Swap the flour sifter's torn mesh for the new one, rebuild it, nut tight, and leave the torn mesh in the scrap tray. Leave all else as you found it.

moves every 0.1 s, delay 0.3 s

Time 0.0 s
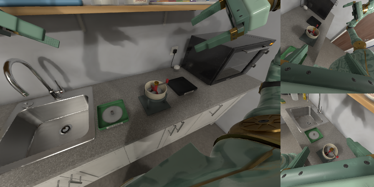C544 R542516337427559535511460591110e614547308 L448513313581552527550463421110e385537252 E472544

hold
B500497499
B501489497
R501500500 B501478494
L504500502 B502468491
R505501502 B502460489
B502455487
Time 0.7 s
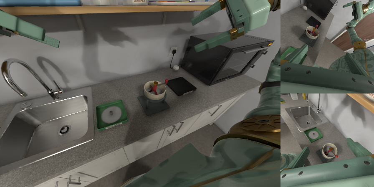C544 R542515337427559535511460591110e614547308 L448513313581551527550463421110e385537252 E472544

B502453487
B503455487
B503459488
B502465490
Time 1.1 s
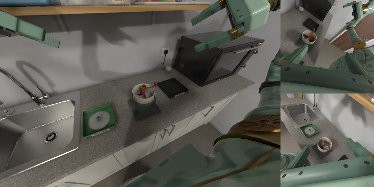C544 R542516337427559535512460591110e614547308 L448513313581552527550463421110e385537252 E472544

B501473493
B501484495
hold
hold
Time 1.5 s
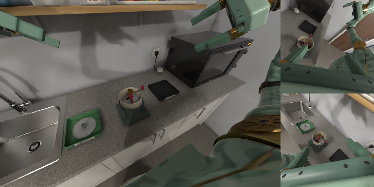C544 R542516337427559535512460591110e612547307 L448513313581552527550463421110e383537250 E472544

hold
hold
hold
hold
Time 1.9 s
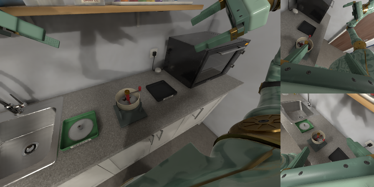C544 R542516337427559535511460591110e615547308 L448513313581551527550463421110e385537252 E472544

hold
hold
hold
hold
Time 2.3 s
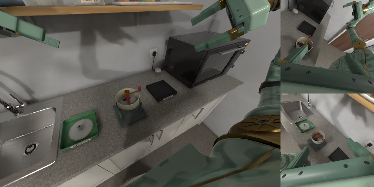C544 R542516337427559535512460591110e614547308 L448513313581552527550463421110e385537252 E472544

hold
R500503500e502502498 L500503500e498501498
R499510500e503508496 L499511500e494505496
R499519500e503516497 L499519500e493511495
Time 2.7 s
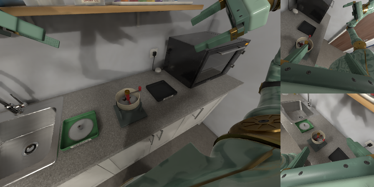C544 R542516337427559535512460591110e614547308 L448513313581552527550463421110e385537252 E472544

R500525501e500524500 L499525501e492517496
R500526501e499526502 L500526501e493520497
R500523500e499523502 L500523500e494520499
R500521499e500521502 L500520499e495519500
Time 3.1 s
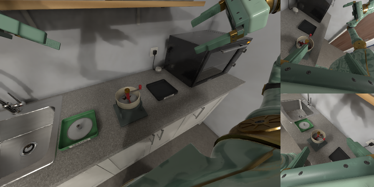C544 R542517336427559535512460591110e616546306 L448515312581552527550463421110e383535249 E472544

R500521499e499521502 L500521499e495519500
R500519499e499520503 L500519499e495518501
R500517499e499518503 L500517499e495516501
R501513498e501514502 L501513498e496514502
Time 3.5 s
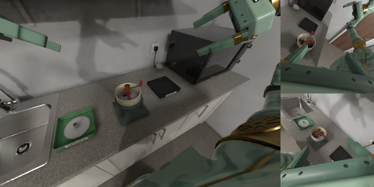C544 R543518334427559535512460591110e617547304 L449515310581552527550463421110e382534246 E472544

R501506498 Le498506502
hold
hold
hold
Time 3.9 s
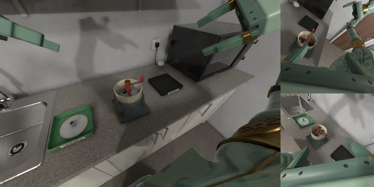C544 R545516331427559535511460591110e618547302 L451513307581552527550463421110e381532244 E472544

hold
E501499
L500500499 E514490
E536476
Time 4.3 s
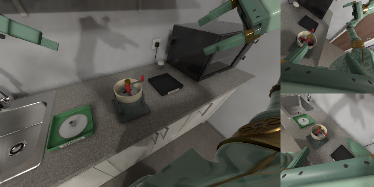C544 R545515331427559535511460591110e618547302 L451513307581552527550463421110e381532244 E472544

E553465
E551466
hold
hold
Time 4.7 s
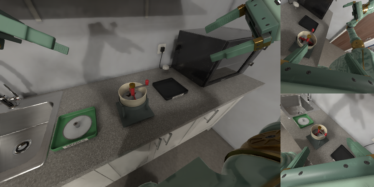C540 R556517324431559543522460589110e625548288 L460514311584552518541463416110e383534256 E479540

hold
hold
hold
hold
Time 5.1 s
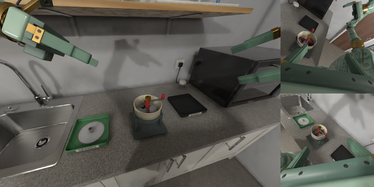C535 R566519316437559550532460586110e631550272 L469516314585552508531463412110e387536268 E485536

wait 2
R500500500499501501500
R500502502496502503500
R499504505493503505500e497506506
R498506508489504507500e496506508
R496508509486505509500e495508509
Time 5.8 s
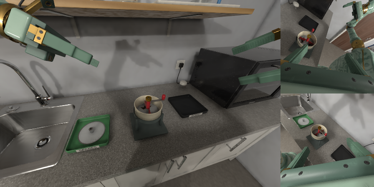C535 R566519317436559550534463586110e631550272 L469516314585552508531463412110e387536268 E485535

R494510510483506511500e492510513
R491512512481507512500e491511514
R487513515478508512500e489511517
R483515516475508511500e487510520
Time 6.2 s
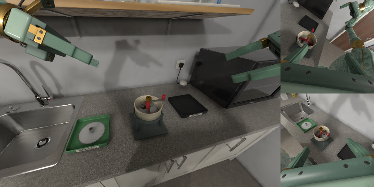C535 R565523321432559543543486589110e629554276 L469516314585552508531463412110e387536268 E485535

R479515515473508510500e485508522
R474516515471508509500e481507526
R469516514470509506500e479504528
R464517513469509503500
